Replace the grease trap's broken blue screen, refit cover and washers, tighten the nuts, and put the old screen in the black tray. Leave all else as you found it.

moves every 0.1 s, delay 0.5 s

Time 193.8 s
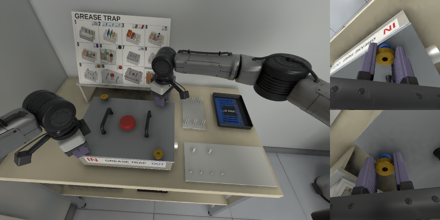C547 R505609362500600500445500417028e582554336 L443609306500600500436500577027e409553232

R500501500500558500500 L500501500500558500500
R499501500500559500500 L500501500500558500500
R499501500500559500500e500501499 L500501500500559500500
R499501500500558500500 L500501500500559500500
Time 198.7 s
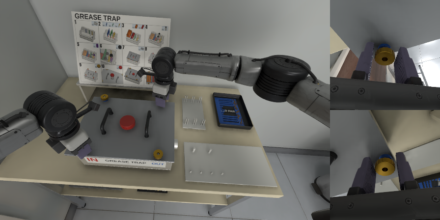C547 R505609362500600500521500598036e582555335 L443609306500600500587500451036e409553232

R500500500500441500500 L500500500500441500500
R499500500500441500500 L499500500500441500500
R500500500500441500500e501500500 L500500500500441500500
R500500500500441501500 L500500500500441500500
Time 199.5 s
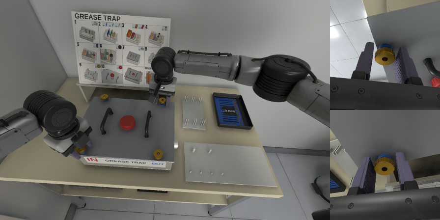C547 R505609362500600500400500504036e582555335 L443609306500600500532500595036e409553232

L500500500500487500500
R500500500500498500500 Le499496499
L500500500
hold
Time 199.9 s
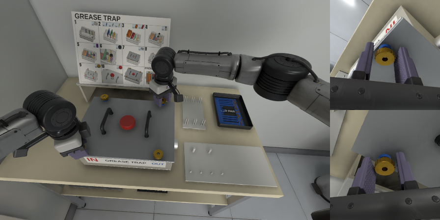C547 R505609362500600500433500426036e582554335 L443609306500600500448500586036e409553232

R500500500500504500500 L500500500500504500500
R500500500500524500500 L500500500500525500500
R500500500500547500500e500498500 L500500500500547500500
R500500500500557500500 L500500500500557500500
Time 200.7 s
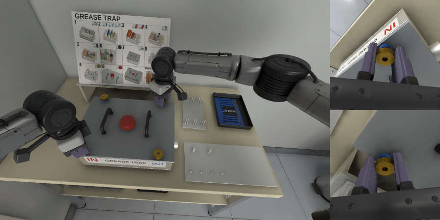C547 R505609362500600500430500428028e582555335 L443609306500600500451500587027e409553232

R499500500500559500500e498498500 L500500500500559500500
R499500500500559500500 L500500500500559500500e499497499
R499500500500559500500 L500500500500559500500
R499500500500559500500 L500500500500559500500
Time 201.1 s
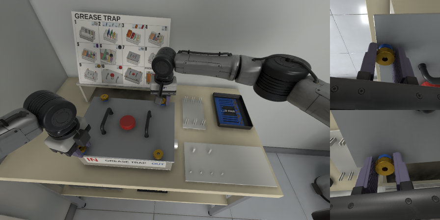C547 R505609362500600500400500508028e582554335 L443609306500600500535500594027e409553232

R499500500500559500500 L500500500500559500500
R499500500500559500500 L500500499500559500500
R499500500500559500500e498498500 L500500499500559500500
R499500501500559500500 L500500500500559500500
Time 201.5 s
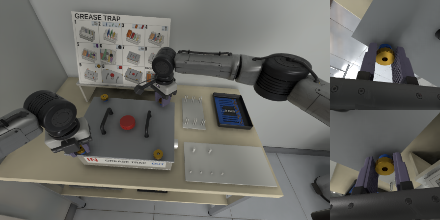C547 R506609362500600500442500581028e582554336 L443609306500600500594500533027e409553232

R499500501500559500500 L500500500500560500500
R499500501500560500500 L500500500500560500500
R499500501500560500500e498499500 L500500500500559500500
R499500501500559500500 L500500500500559500500e499497499
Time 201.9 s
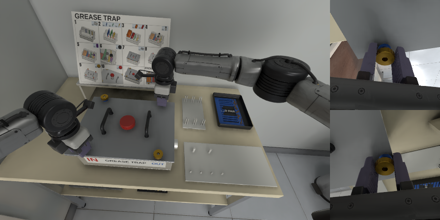C547 R506609362500600500525500597028e582555335 L443609306500600500586500449027e409552232

R499500501500559500500 L500500500500559500500
R499500501500559500500 L500500500500559500500
R500500501500559500500 L500500500500559500500
R500500501500559500500 L500500500500559500500
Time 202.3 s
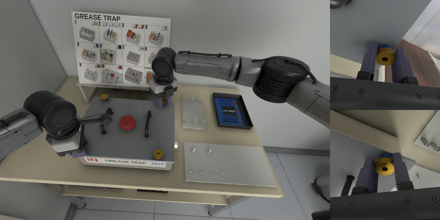C547 R505609362500600500590500543028e582556335 L443609306500600500515500401027e409553232

R500500501500559500500e500500500 L500500500500559500500
R500500501500559500500 L500500500500559500500
R500500501500556500500 L500500500500555500500
R500500501500536500500 L500500500500535500500
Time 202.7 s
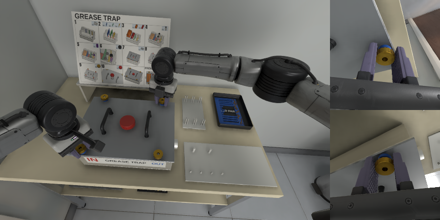C547 R505609362500600500591500458028e582555335 L443609306500600500434500425027e409552232

L500500500500513500500
R500500500500502500500
hold
hold
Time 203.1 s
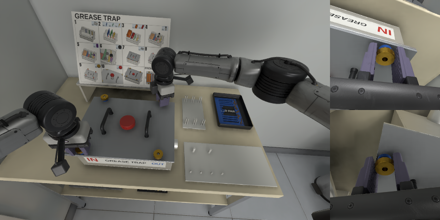C547 R505609362500600500527500404028e582556335 L443609306500600500400500501027e409552232

R500500501500500500510 L500500500500500500510
R500500501500500500508 L500500500500500500509
hold
hold
hold
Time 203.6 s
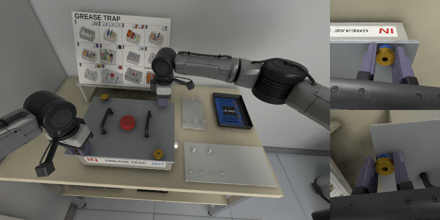C547 R505609362500600500506500400028e582557335 L443609306500600500403500522027e409552232

hold
R500500499500495500500 L500500500500496500500
R500500499500475500500e499496501 L500500500500476500500
R500500500500454500500 L500500500500454500500
R500499500500444500500 L500500500500443500500e500498501
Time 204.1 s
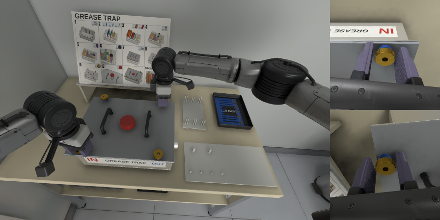C547 R505609363500600500505500400036e582557335 L443609306500600500403500522036e409552232

R500499500500441500500 L500500500500441500500
R500500500500441500500 L500500500500441500500
R500501500500441500500e500498500 L500500500500441500500
R500500500500441500500 L500500500500441500500
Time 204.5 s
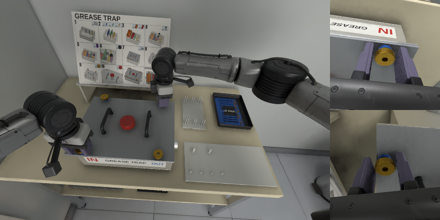C547 R505610362500600500530500405036e582556335 L443609306500600500400500498036e409552232

R500499500500441500500 L500500500500441500500
R500500500500441500500 L500500500500441500500
R500500500500441500500e500497500 L500500500500441500500
R500500500500441500500 L500500500500441500500
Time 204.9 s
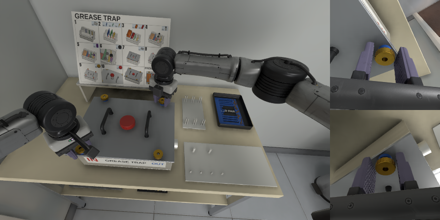C547 R505609362500600500592500461036e582556335 L443609306500600500437500423036e409552232

R500500500500440500500 L500500500500441500500
R500501500500440500500e500499500 L500500500500441500500
R500500500500441500500 L500500500500440500500
R500499500500441500500 L500500500500441500500e500498502
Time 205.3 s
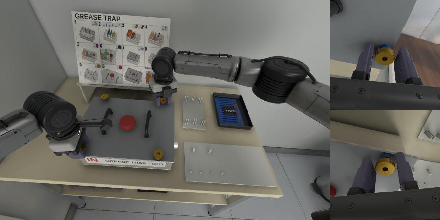C547 R505609362500600500589500545036e582556335 L443609306500600500519500402036e409553232

R500500500500441500500 L500500500500441499500
R500500500500441500500 L500499500500441499500
R500501500500441500500e500498500 L500500500500441500500
R500500500500441500500 L500500500500441500500
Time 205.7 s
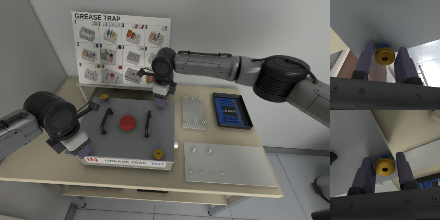C547 R505609362500600500522500598036e582555335 L443609306500600500587501451036e409553232

R500499500500441500500 L500500500500441500500
R500500500500441500500e500498500 L500500500500441500500
R500501500500441501500 L500500500500441500500
R500500500500441501500 L500500500500441500500
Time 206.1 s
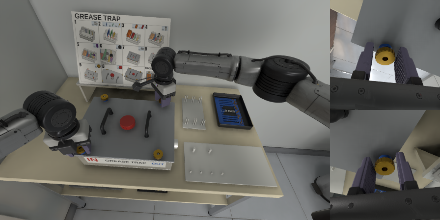C547 R505609362500600500439500579036e582555335 L443609306500600500593500536036e409552232

R500500500500441500500 L500501500500441500500
R500500500500441500500e499497500 L500500500500441500500
R500500500500445500464 L500500500500445500464
R500499500500465500500 L500500500500465500500
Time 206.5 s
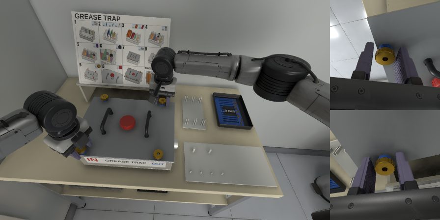C547 R505609362500600500400500504036e582554335 L443609306500600500532500595036e409553232

L500500500500487500500
R500500500500498500500
hold
hold
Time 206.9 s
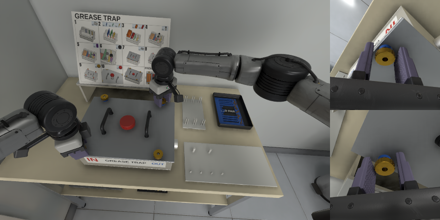C547 R505609362500600500433500426036e582554335 L443609306500600500448500586036e409553232

R500500500500504500500 L500500500500504500500
R500500500500525500500 L500500500500525500500
R500500500500547500500 L500500500500547500500e499496500
R500500500500557500500e501499500 L500500500500557500500
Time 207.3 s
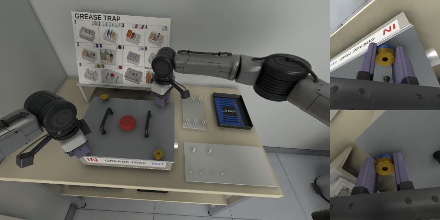C547 R505609362500600500449500414028e582554335 L443609306500600500431500573028e409553232

R500500500500559500500 L500500500500559500500
R500500500500559500500 L500500500500559500500
R500500500500559500500e498499501 L500500500500559500500
R500500500500559500500 L500500500500559500500
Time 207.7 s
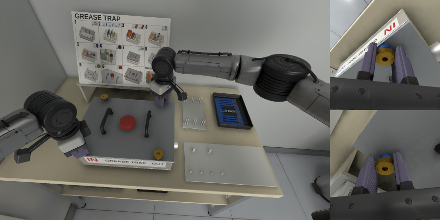C547 R505609362500600500430500429028e582554335 L443609306500600500451500587028e409553232

R500500500500559500500 L500500500500559500500
R499500500500559500500e499501499 L500500500500559500500
R499500500500559500500 L500500500500559500500
R499500500500560500500e498499500 L500500500500560500500
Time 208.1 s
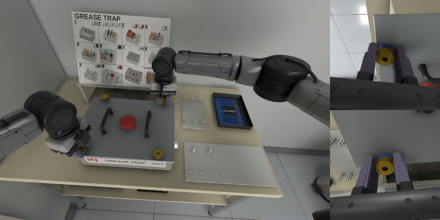C547 R505609362500600500400500507028e582555336 L443609306500600500535500594028e409552233

R499500500499560500500 L500500500500560500500
R499500500499559500500 L500500500500559500500e500498501
R499500500500559500500 L500500500500559500500
R499500501500560500500 L500500500500560500500
